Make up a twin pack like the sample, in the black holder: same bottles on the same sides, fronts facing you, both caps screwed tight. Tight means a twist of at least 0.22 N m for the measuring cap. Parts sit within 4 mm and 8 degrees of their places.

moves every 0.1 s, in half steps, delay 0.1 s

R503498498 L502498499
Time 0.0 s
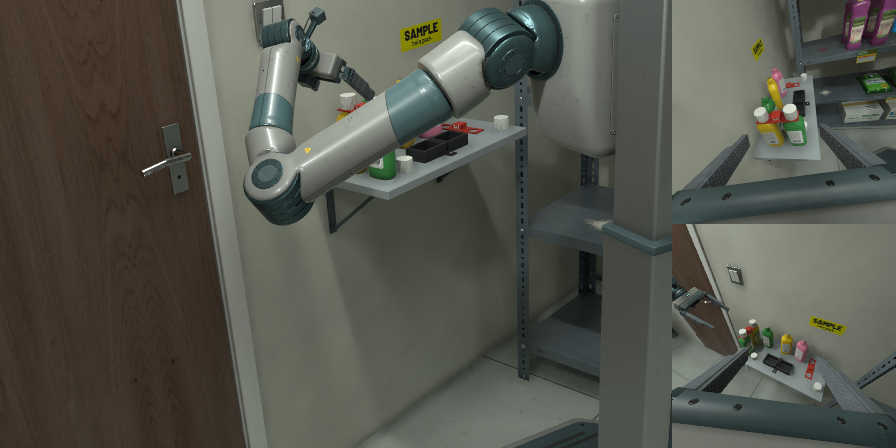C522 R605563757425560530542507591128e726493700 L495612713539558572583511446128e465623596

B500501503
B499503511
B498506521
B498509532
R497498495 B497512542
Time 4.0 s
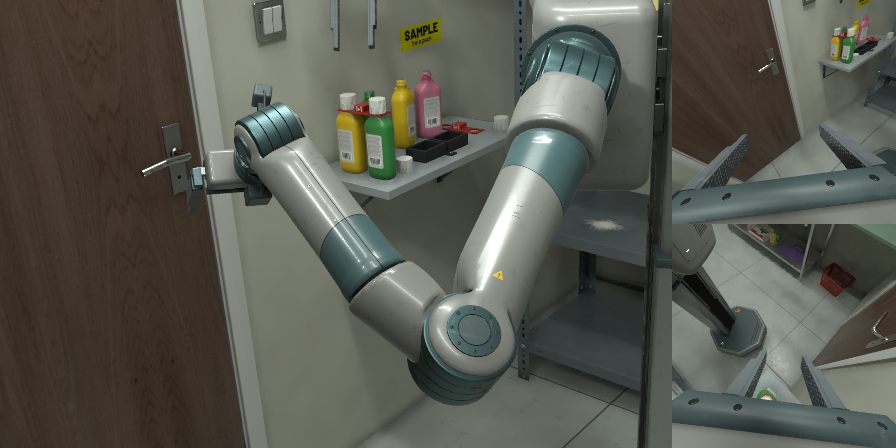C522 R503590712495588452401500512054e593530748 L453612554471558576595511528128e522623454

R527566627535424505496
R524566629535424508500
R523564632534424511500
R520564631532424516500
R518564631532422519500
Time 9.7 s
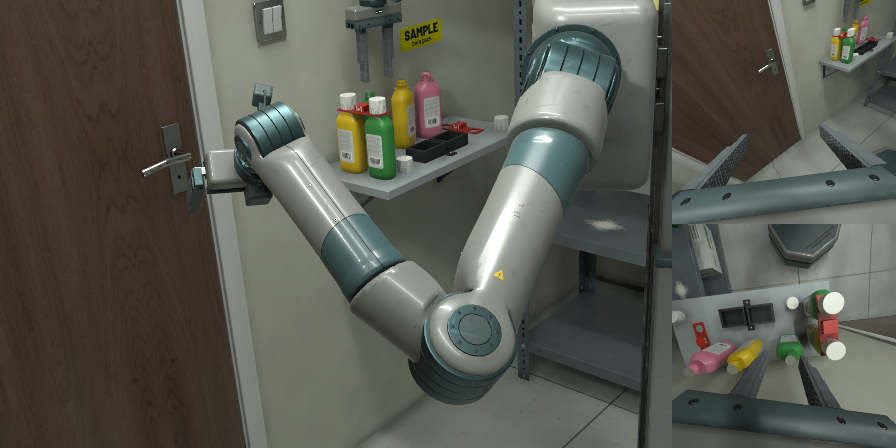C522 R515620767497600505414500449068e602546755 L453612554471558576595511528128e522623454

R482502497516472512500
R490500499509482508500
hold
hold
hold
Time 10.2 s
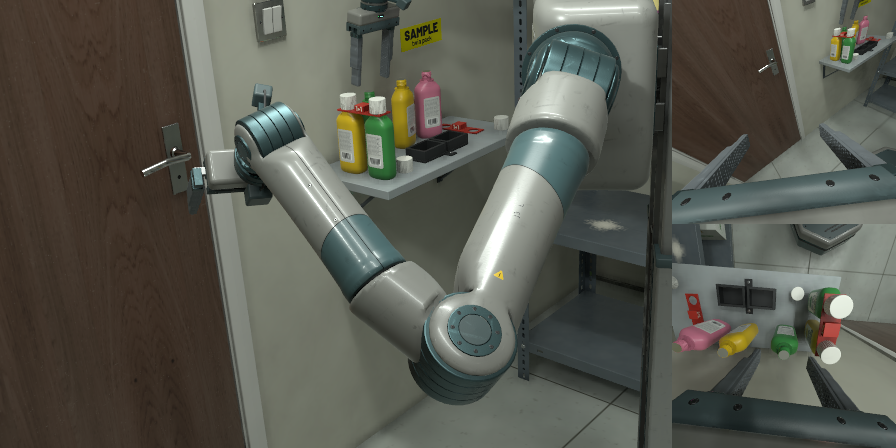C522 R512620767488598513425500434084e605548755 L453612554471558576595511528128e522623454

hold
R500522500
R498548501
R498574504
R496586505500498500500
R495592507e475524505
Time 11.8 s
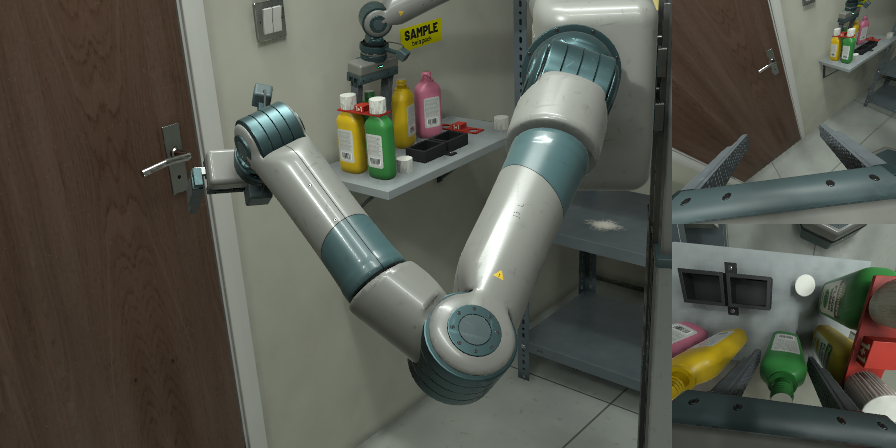C522 R509650769489598513425500433084e597554757 L453612554471558576595511528128e522623454

R502498499500500500460
R502498499500500500460
R502498499500500500460
R502498499500500500490
R502482499500500500490
R502458499500500500490
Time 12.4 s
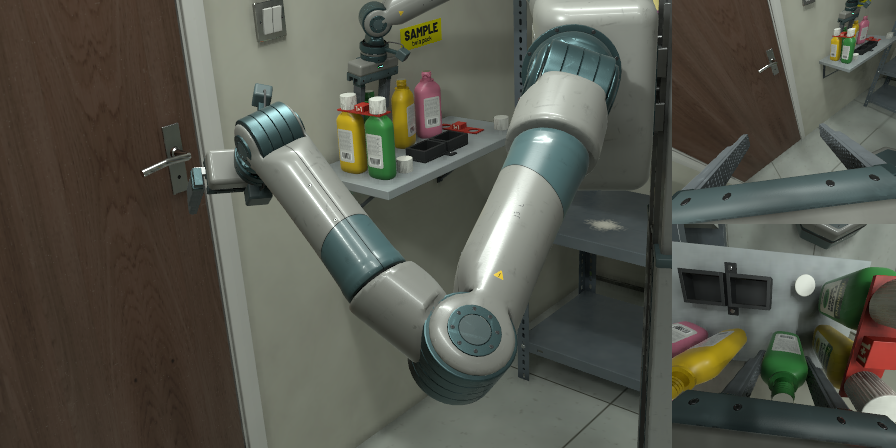C522 R509650769489599513425500433067e597554757 L453612554471558576595511528128e522623454

R506436499501512502500
R517430497501536502500
R526440497500558500500
R532458495500572500500e505486497
R534474494500578500500e499492498
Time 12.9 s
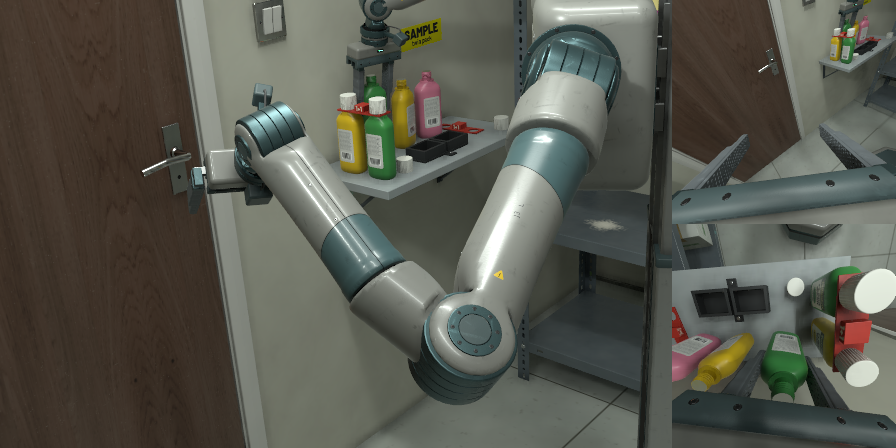C522 R512639769491598515413500450067e600552756 L453612554471558576595511528128e522623454

R535486496500580500500
R535490496500582500500
R536494495500582500500
R537494492500582500500
R537494492500582500500
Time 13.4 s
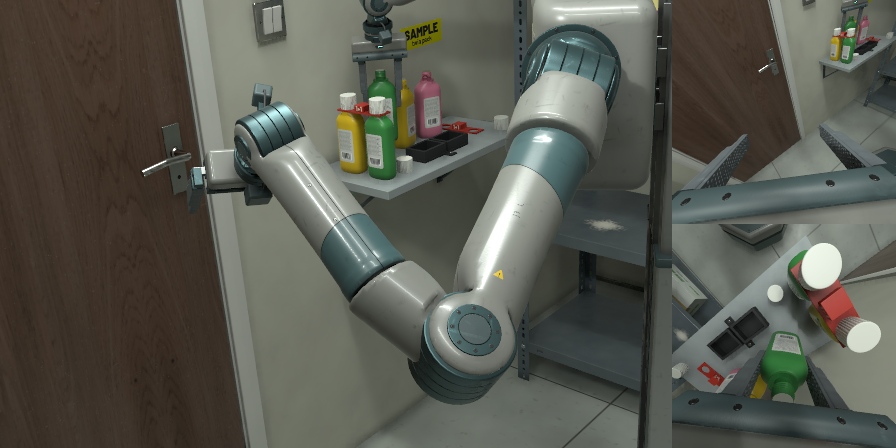C522 R519638769501599517400500506067e601550756 L453612554471558576595511528128e522623454

R535494493500582500500
R535494493500582500500e497498499
R534496492500582500500e500502500
R534494492500582500500
R534494492500582500500
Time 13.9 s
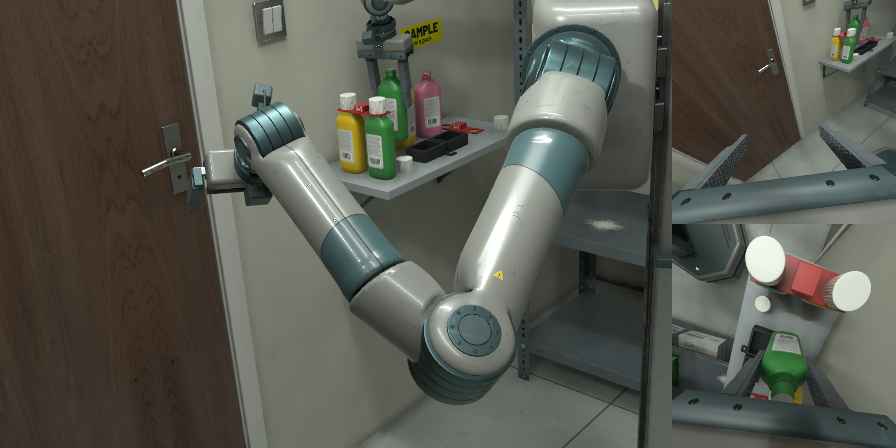C522 R526637767510599514420500560067e602549756 L453612554471558576595511528128e522623454

R534494492500582500500
R534494492500582500500
R534494492500582500500
R533494490500582500500e515510503
R533494490500582500500e518514503
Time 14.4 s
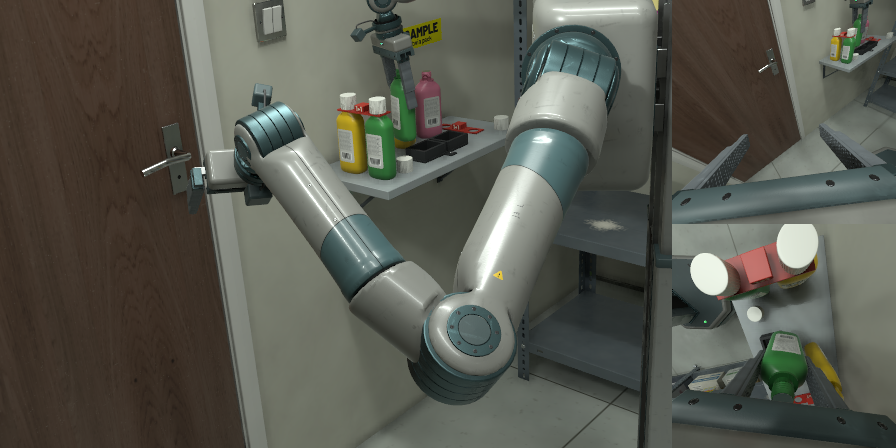C522 R532637766516599505467500594067e604550756 L453612554471558576595511528128e522623454

R533496490500582500500e524522505
R532496491500582500500
R532496491500582500500
R529496490500582500500
R531496489499580498500
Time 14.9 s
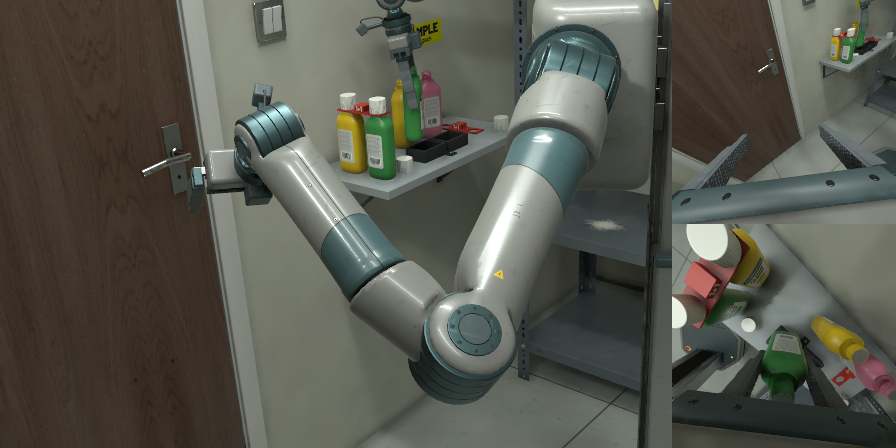C522 R539637765516599496525500597067e610555757 L453612554471558576595511528128e522623454

R529498490499578498500
R526506492500568500500
R519518493502552499500
R513520495502532499500
R507514496
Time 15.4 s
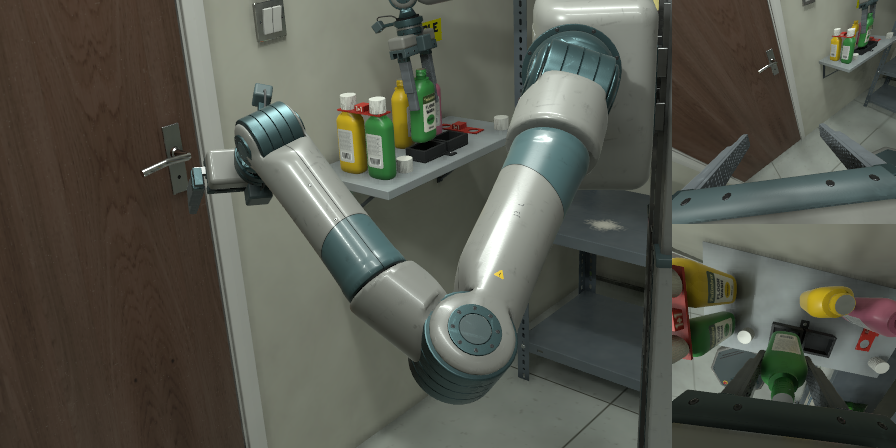C522 R544639763512599488568500574067e618562757 L453612554471558576595511528128e522623454

R502504496500506500500
hold
hold
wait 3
R502496499
R502500499
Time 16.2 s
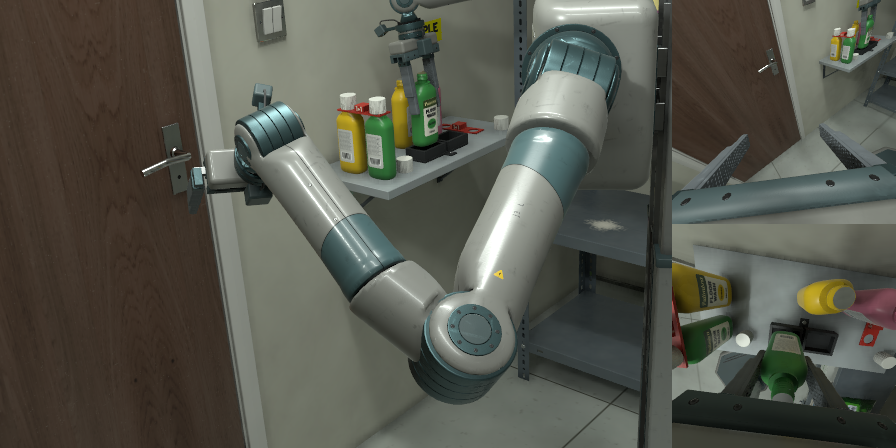C522 R544641763512599488571500571067e619564757 L453612554471558576595511528128e522623454

R503504498
R502508496
R502508496
R501508497
R502508499498502501500
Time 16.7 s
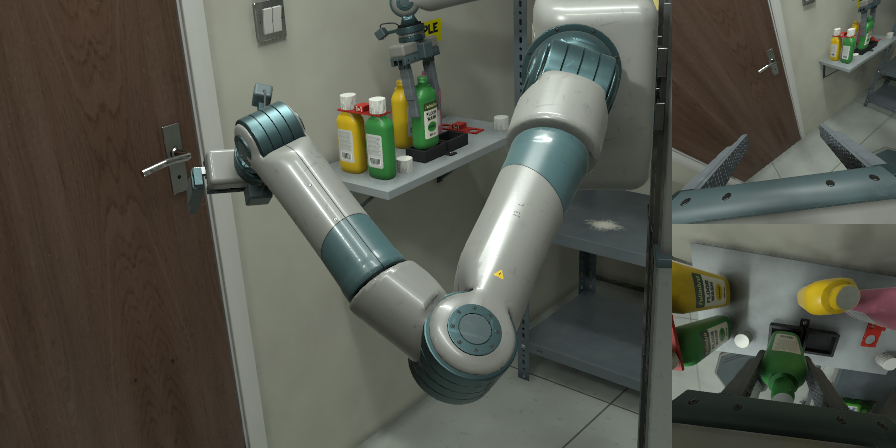C522 R544643763512598488571500571067e619564757 L453612554471558576595511528128e522623454

R502508499
R502508499
R503508498500500500500
R502508496
R501508497
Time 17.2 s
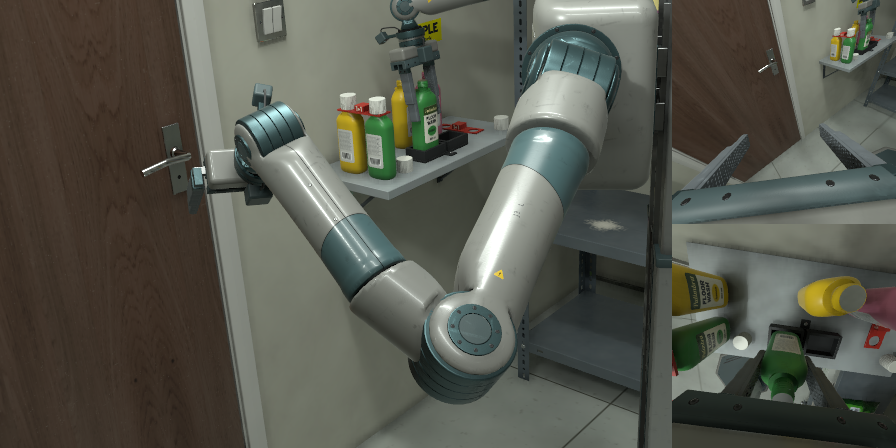C522 R544646763512598487571501570067e619564757 L453612554471558576595511528128e522623454

R501508497
R502508499
R502506499
hold
hold
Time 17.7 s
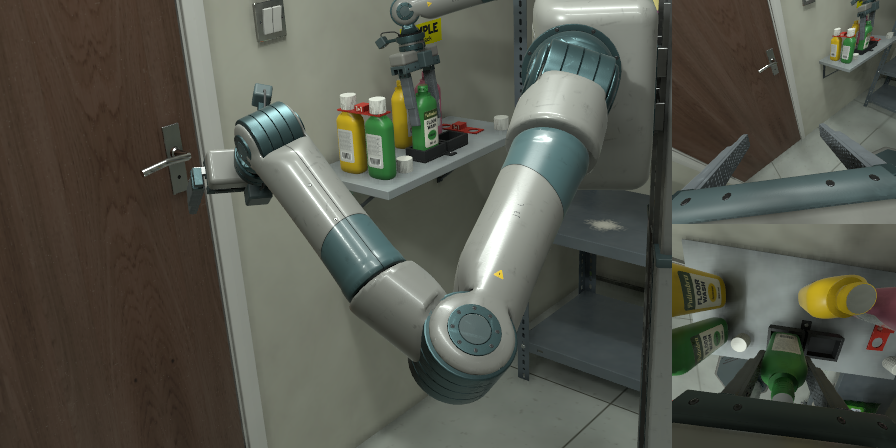C522 R544648763512598487571501570067e618564758 L453612554471558576595511528128e522623454

hold
R503498498500500500524
hold
hold
hold
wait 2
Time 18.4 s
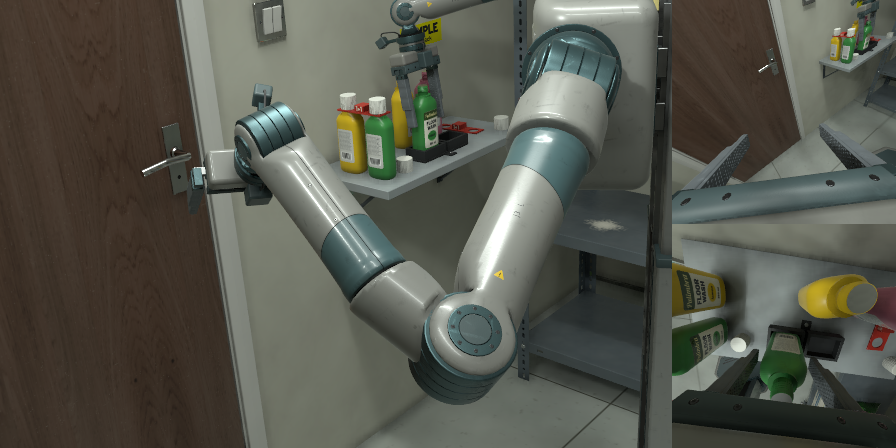C522 R544648763512598487571501570091e618564758 L453612554471558576595511528128e522623454

R500472500e500500500
R498444501
R496414505
R494396506
R492386507
R492386509504506502495
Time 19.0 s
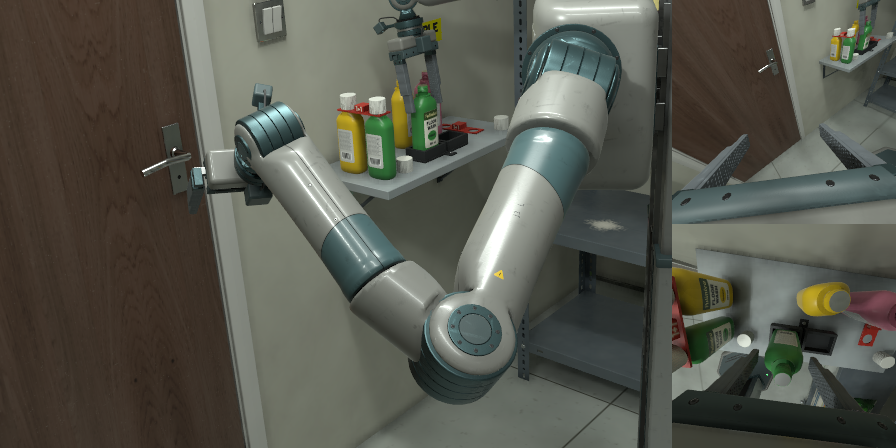C522 R543637764512598487571501570091e619563757 L453612554471558576595511528128e522623454

R485412518514524508500
R477442527524544514495
R472474535533558518500
R472494539539564519495
R473504541540566518500e505518501
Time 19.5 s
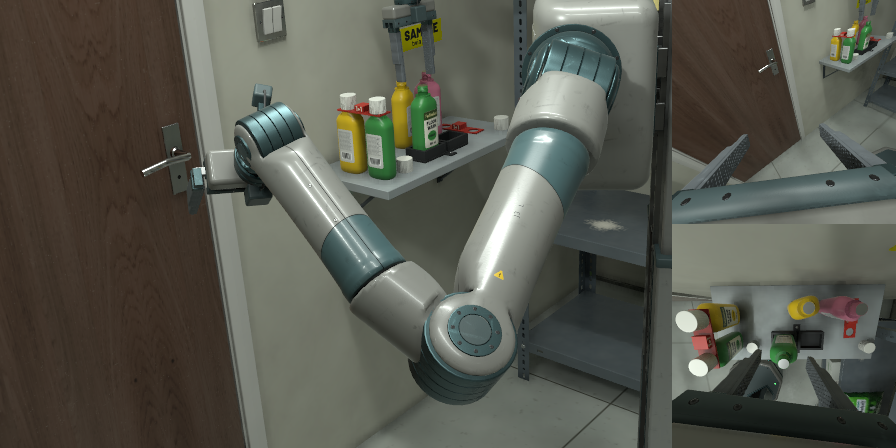C522 R539621768504600496584499555081e620559757 L453612554471558576595511528128e522623454

R473508541543568514496
R475508540544568512500
R477508541546568508500
R481506539546568504500
R484504539546568499500
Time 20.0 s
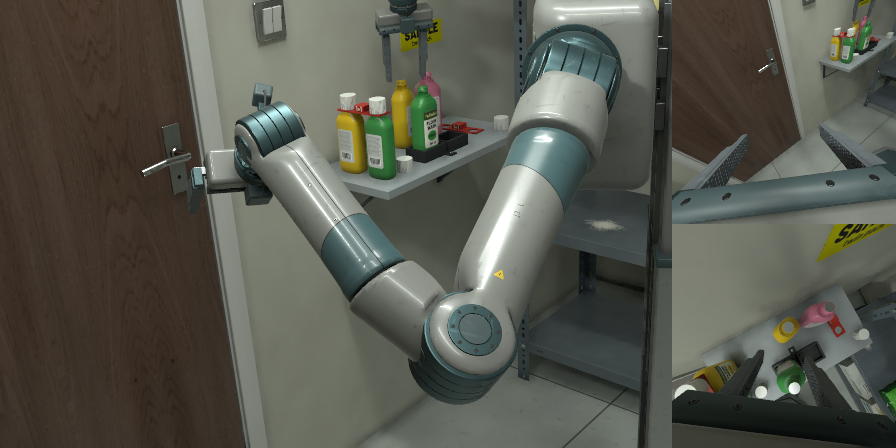C522 R533623777500596526600498509072e618557757 L453612554471558576595511528128e522623454

R484504537545566495500
R488504535543564491497e364426477
R488504528537556492500
R491502521531544494500
R495500512519528496500
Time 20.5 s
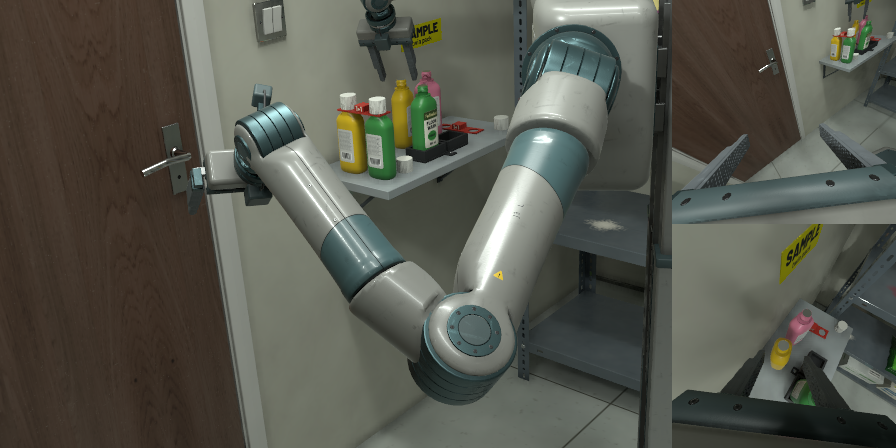C522 R530624785522584550593498462069e596540753 L453613553471558576595511528128e522623454

hold
R503498501
hold
hold
hold
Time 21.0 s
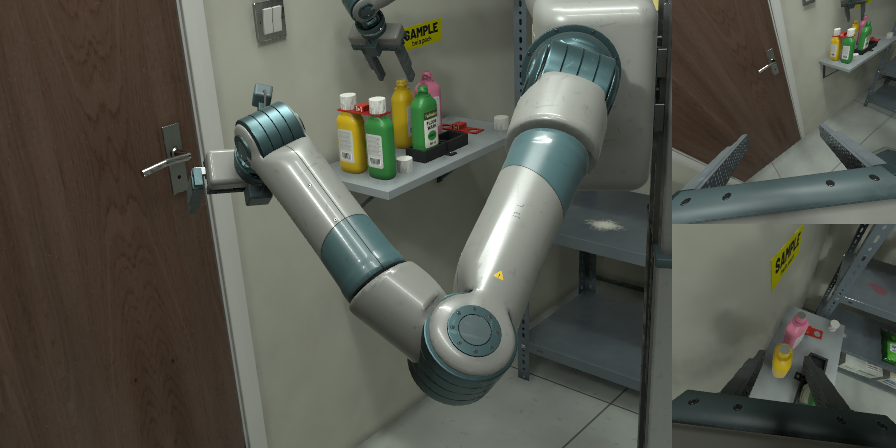C522 R529625787530579553587500451069e588538751 L453612553471558576595511528128e522623454

hold
hold
R504498500
hold
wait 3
R507520508
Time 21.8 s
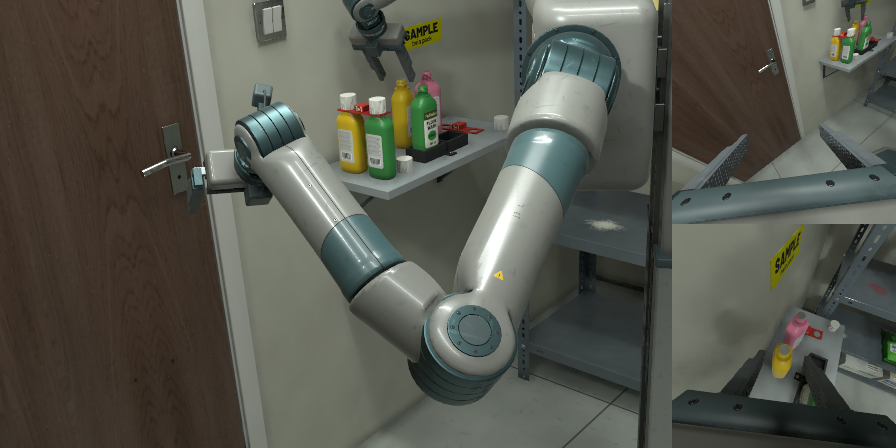C522 R529625787530579553587500451069e588538751 L453612554471558576595511528128e522623454

R511542515
R516564523502502499500
R518574527
R519580528
R520580530
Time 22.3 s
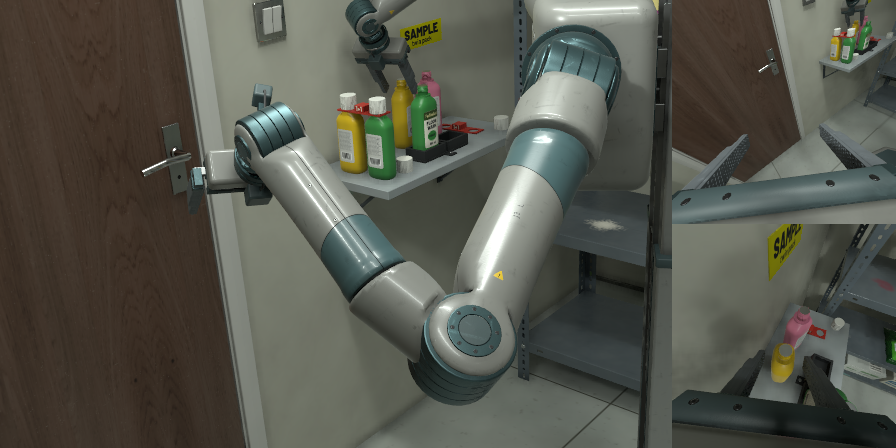C522 R531635791531579554587500451069e587542752 L453612554471558576595511528128e522623454

R518572527
R515562522
R513546515
R510532510
R506518506
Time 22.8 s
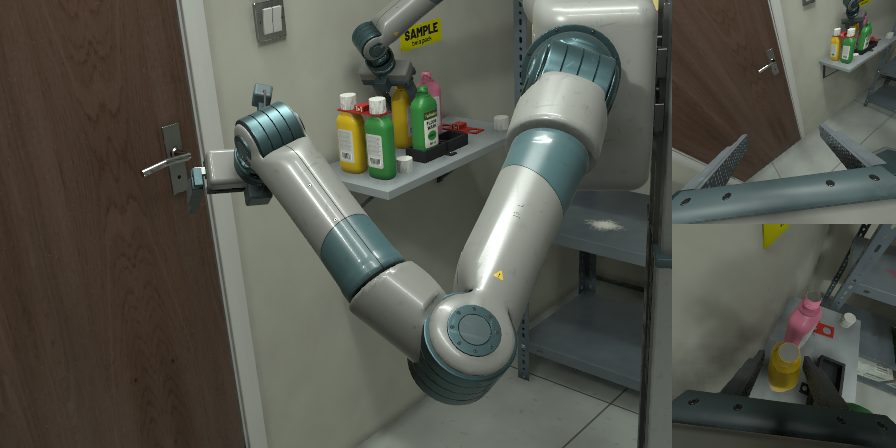C522 R534649796531578554587500450069e585548754 L453612554471558576595511528128e522623454

hold
hold
hold
hold
R502498499500500500460
R502498499500500500460
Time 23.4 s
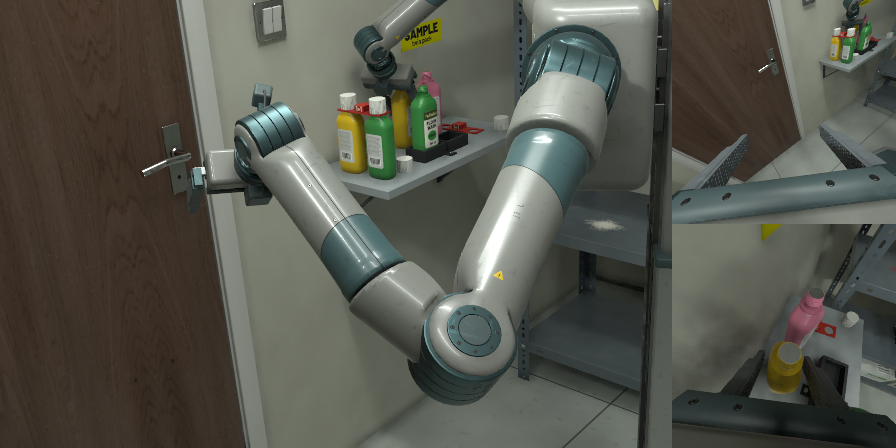C522 R535651796531579554587500451069e584549754 L453612554471558576595511528128e522623454

R502498499500500500460
R502498499500500500460
R502498499500500500490
R502498499500500500490
R502482499500500500490e508502502
R502456499e519490501
R499426498501488502500
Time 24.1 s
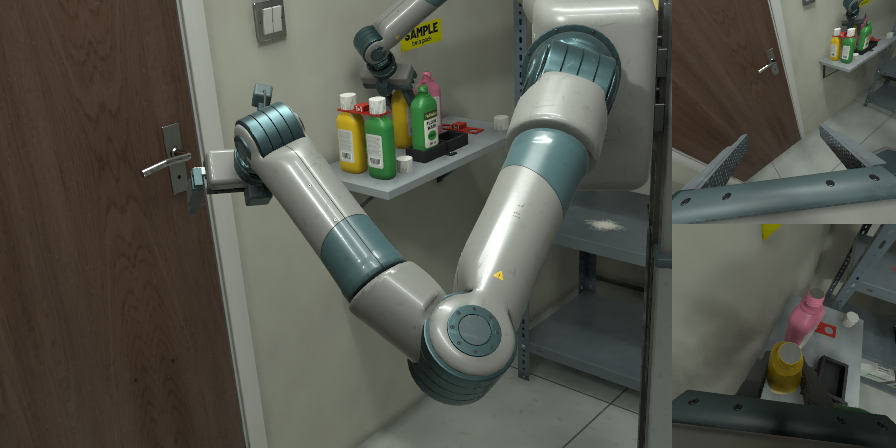C522 R535651796531579554587500451045e585550754 L453612554471558576595511528128e522623454

R497406499501468502500
R496402500500446500500
R492412502500432500500
R489428502500424500500e632552512
R487440498500424500500e635610514
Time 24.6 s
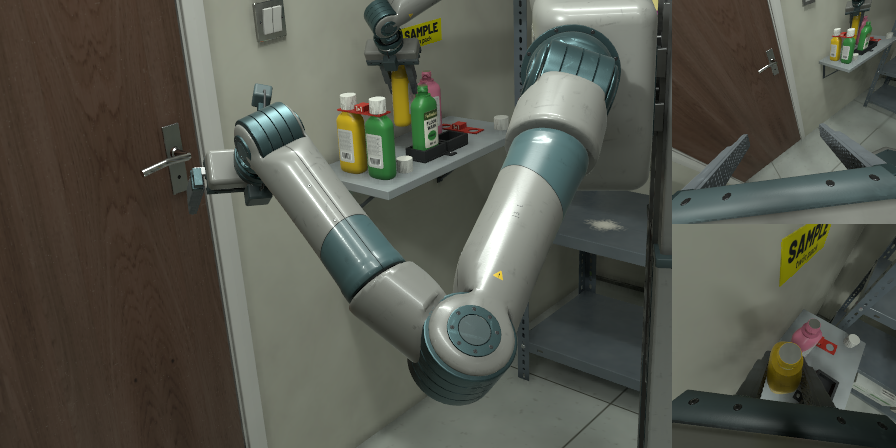C522 R534634797516579559596500474045e602547755 L453612553471558576595511528128e522623454

R486448496502426499500e627664512
R488452495503426501500
R494456494503426501500
R499462491503422501500e567688473
R504468486503420501500e553660465
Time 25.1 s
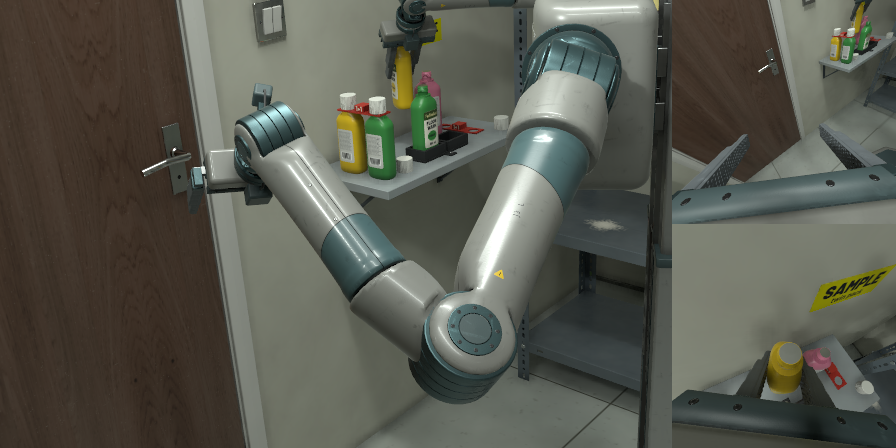C522 R531624796483579558596500527045e627579757 L453612554471558576595511528128e522623454

R512480484503418501500
R518494478503418501500
R526508473503416501500
R533518469503416501500
R537524467501416502500
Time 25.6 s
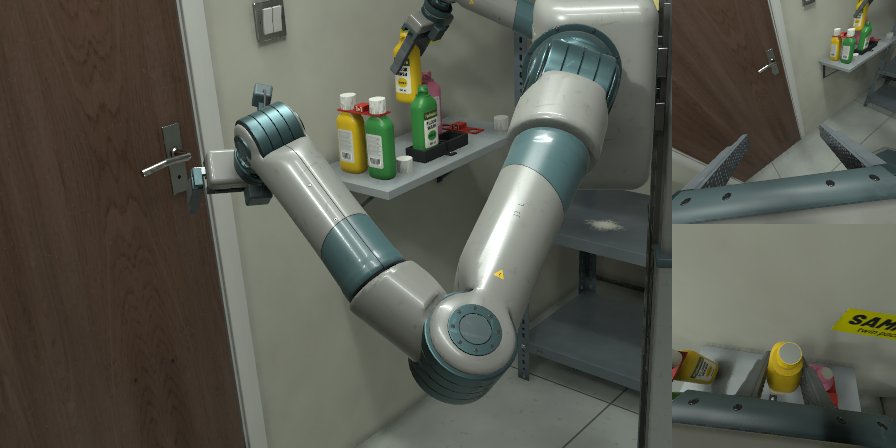C522 R533621793453579540565501576045e637608748 L453612554471558576595511528128e522623454

R538526466501416502500
R539528464501416502500e528518481
R541528463503418501500e524502489
R544528463502418499500
R546526464502416499500
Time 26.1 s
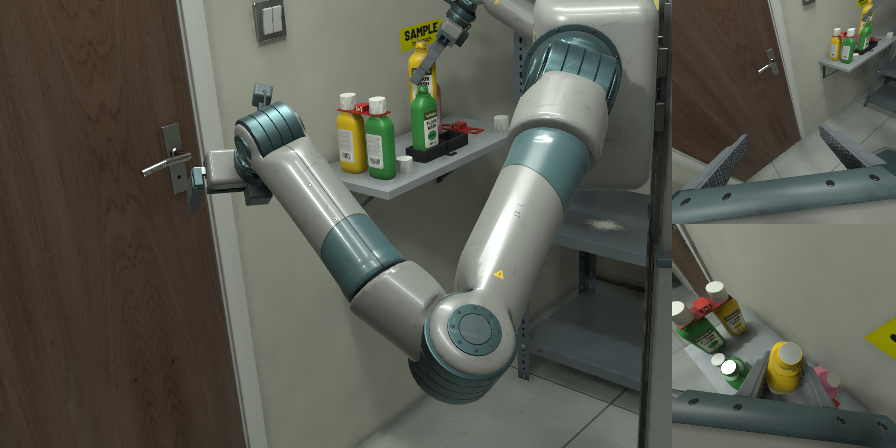C522 R540628786438578507511501599045e644618742 L453612554471558576595511528128e522623455

R546526464500416500500
R546526464501416502500
R549528465501418502500
R548530468500422500500
R541534474502438499500e490462519
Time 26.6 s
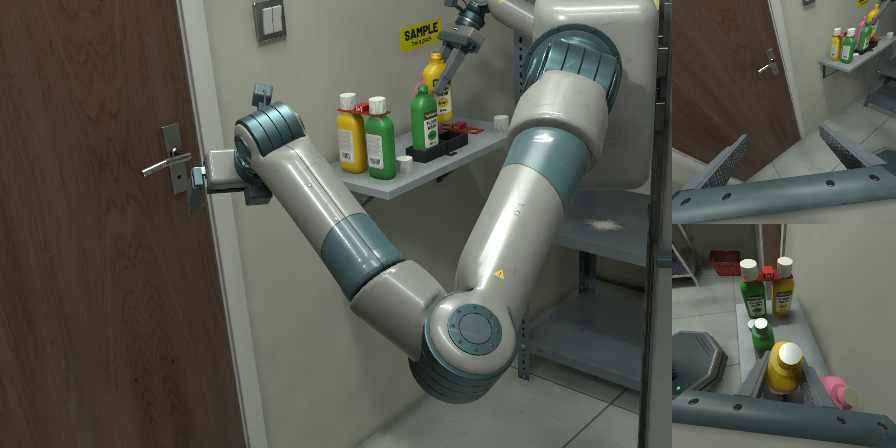C522 R550635780445578471454500589045e643614744 L453612554471558576595511528128e522623455

R528538481500458500500e501464513
R517528490500476500500e504476507
R510514494e503482505
Re501492502
R502496496502500499500
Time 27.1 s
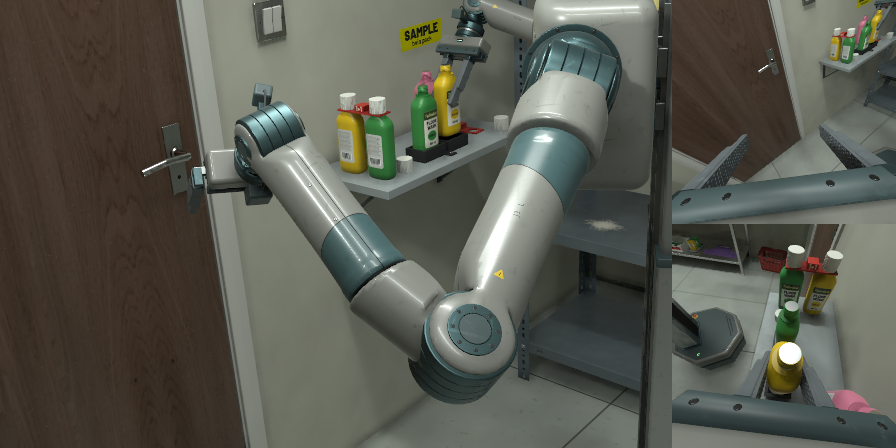C522 R555642776456578456430500571045e642609747 L453612554471558576595511528128e522623454

hold
hold
hold
R502498499
R500502500
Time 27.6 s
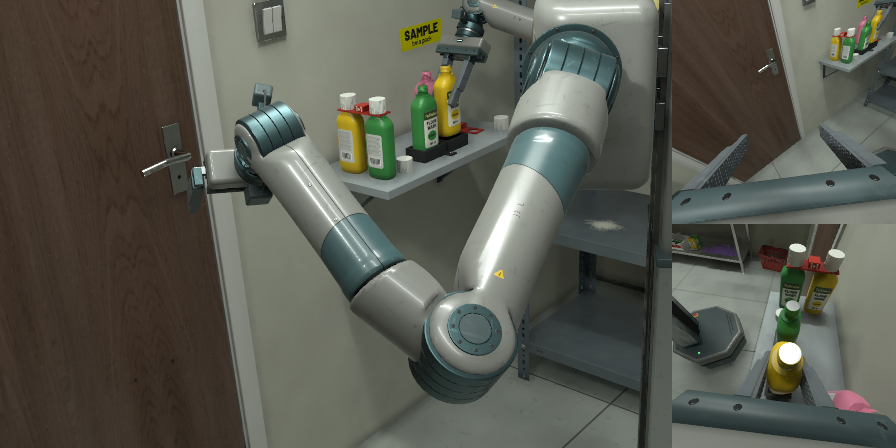C522 R555642776456579456430500571045e642608746 L453612554471558576595511528128e522623454

R499506498
R499508498
R501508497
R503508498
R503508498
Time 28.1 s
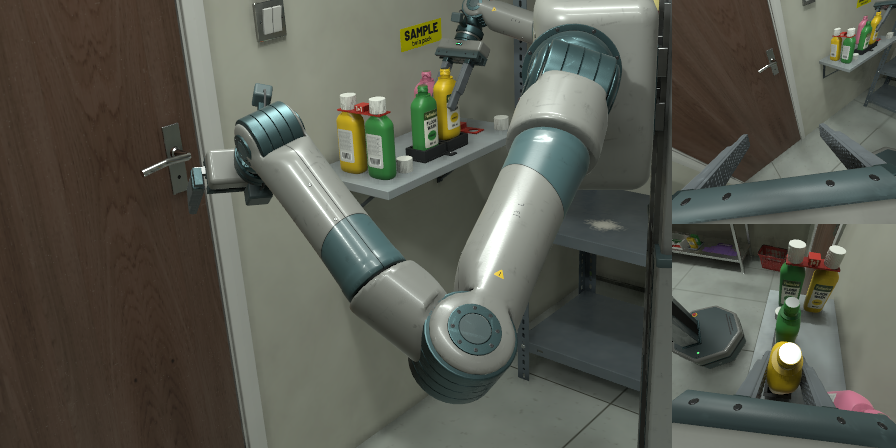C522 R555644776456578456430500571045e642609746 L453612554471558576595511528128e522623454

R503508498
R501508497
R501510497502500499500
R501508497
R502508499
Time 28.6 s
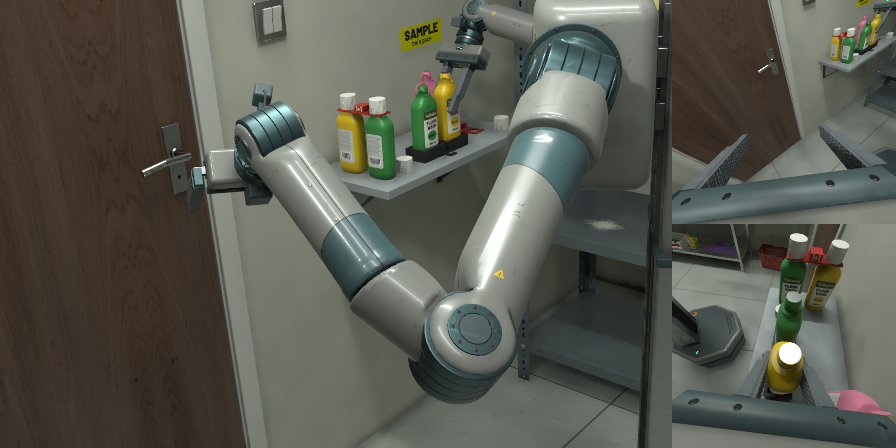C522 R555647776456579456430500571045e643610746 L453612554471558576595511528128e522623454

R503508498
R503510498
hold
R502502499
hold
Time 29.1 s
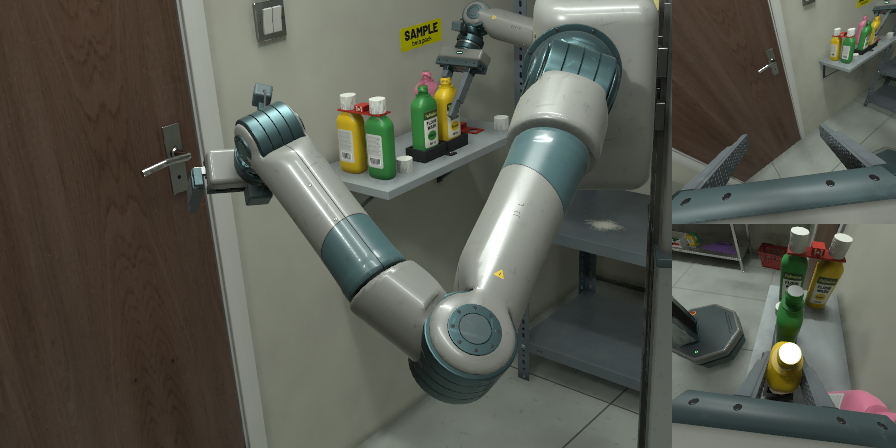C522 R555649776456579456430500571045e643611746 L453612554471558576595511528128e522623454

hold
hold
R501500497500500500524
hold
hold
hold
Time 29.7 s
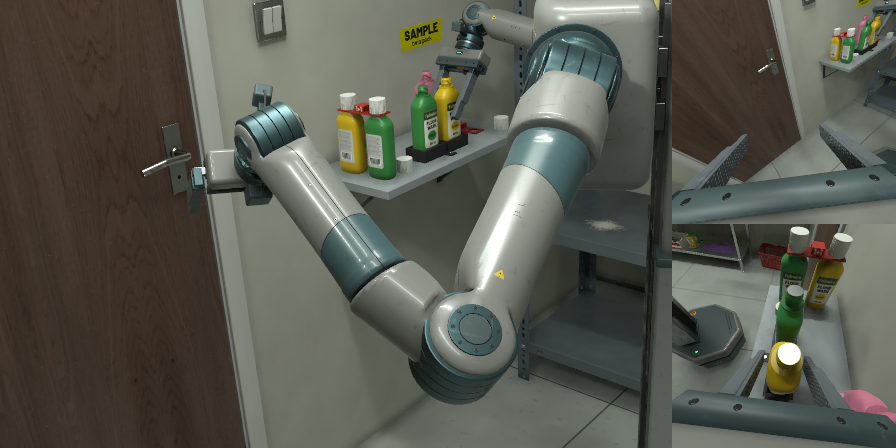C522 R555649776456578456430500571069e643611746 L453612554471558576595511528128e522623454

hold
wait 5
R509472504
R516448512
R525420520
R530406524
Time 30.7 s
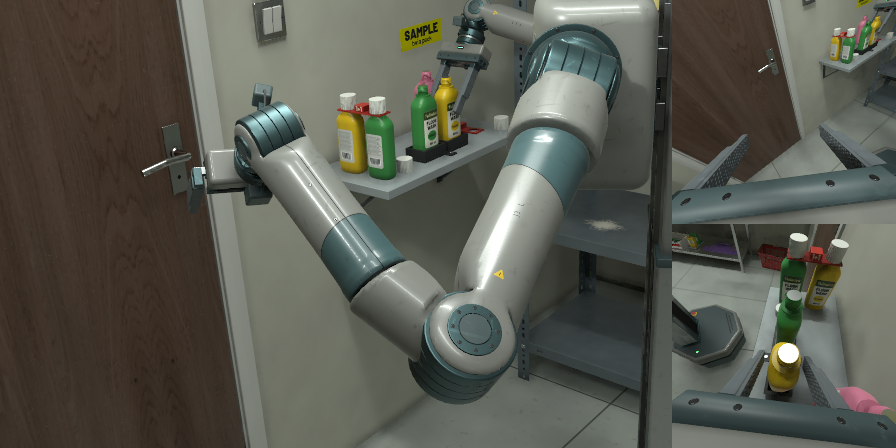C522 R556645777456578456430500571069e643610746 L453612554471558576595511528128e522623455

R533396529500502500500e501440518
R534400536500508500496e505440516
R532430551499528503500
R533468566497550506497
R533502581495568507500
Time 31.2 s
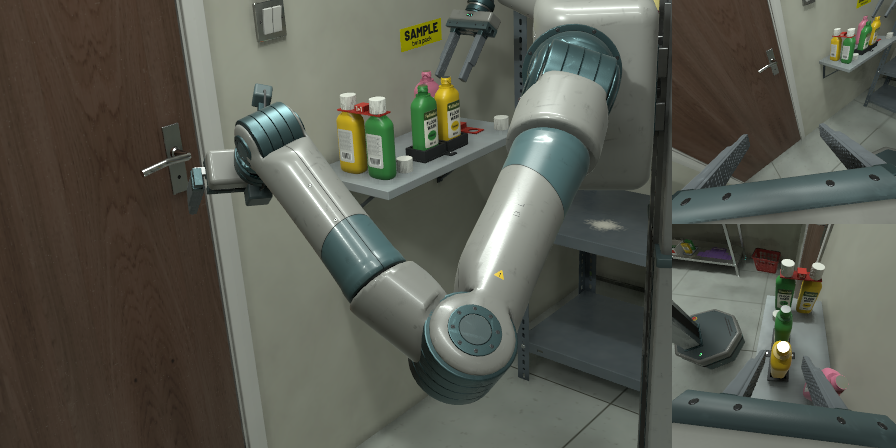C522 R562627786452578460436500577062e643601748 L453612554471558576595511528128e522623455

R534522587494576510496
R534532587497580511500
R533536585497582511500
R531542577500582512500
R526550568502582511497
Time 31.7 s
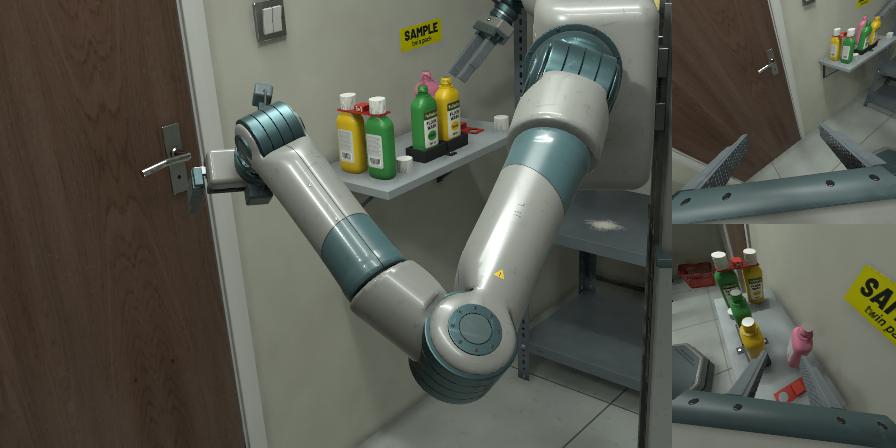C522 R569632803433573490485500599058e651612741 L453612554471558576595511528128e522623455

R520562551504580511500
R515572538504580511500
R511578526504580511500
R508578518504578511500
R507568512506568510500
